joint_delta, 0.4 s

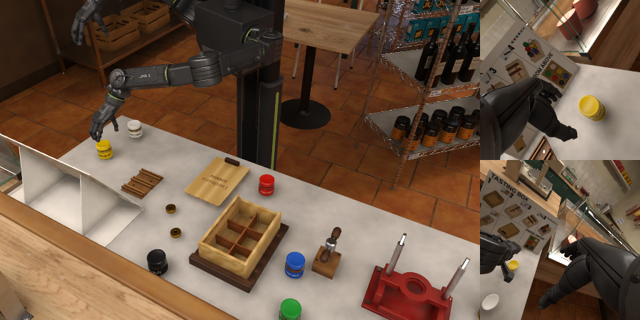R joints 144 33 -121 95 -77 68 -125, 547 -137 1187, 0 0 -100, 100 0 0, 81, tips 13 -10 103, 18 89 104, 3 90 105, -11 90 102, -24 88 86. L joints 96 9 -109 75 64 -59 73, 629 -27 903, 0 0 -100, -100 8 0, 63, tips 12 -1 105, 18 -77 106, 3 -77 106, -11 -78 102, -23 -79 90. Torso joints 670. Base. Camera 1064 1099 1712, -53 -55 -64, -72 69 1

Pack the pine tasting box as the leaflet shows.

L456427505404487517487500t500500500i500500500m500500500r500500500l500500500 B500500500
